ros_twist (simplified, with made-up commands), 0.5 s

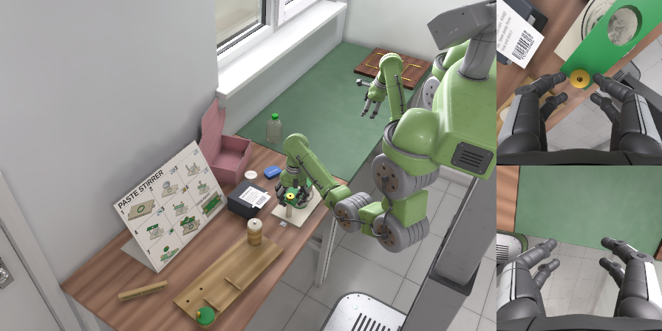R 386 -501 269, 24 -24 -94, 27 -91 30, 66, tips 19 -41 147, 18 41 147, -18 41 147, -18 -41 146. L 452 14 127, 0 0 -100, -77 -64 0, 39, tips 18 27 147, 18 -28 147, -18 -27 146, -18 27 147. Base. Camera -28 1017 1275, 41 -62 -67, -83 -56 0

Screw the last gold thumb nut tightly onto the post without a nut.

right_twist: {linear: {x: 0.000, y: 0.000, z: 0.000}, angular: {x: 0.00, y: 0.00, z: 0.00}}
right_gripper: {position: 0.066}
right_thumb: {thumb_x: 0.000, thumb_y: 0.000, thumb_z: 0.000}
right_index: {index_x: 0.000, index_y: 0.000, index_z: 0.000}
right_middle: {middle_x: 0.000, middle_y: 0.000, middle_z: 0.000}
right_ring: {ring_x: 0.000, ring_y: 0.000, ring_z: 0.000}
left_twist: {linear: {x: -0.012, y: -0.032, z: 0.000}, angular: {x: 0.01, y: 0.00, z: 1.90}}
left_gripper: {position: 0.039}
left_thumb: {thumb_x: 0.000, thumb_y: 0.000, thumb_z: 0.000}
left_index: {index_x: 0.000, index_y: 0.000, index_z: 0.000}
left_middle: {middle_x: 0.000, middle_y: 0.000, middle_z: 0.000}
left_ring: {ring_x: 0.000, ring_y: 0.000, ring_z: 0.000}
cmd_vel: {linear: {x: 0.000, y: 0.000}, angular: {z: 0.000}}
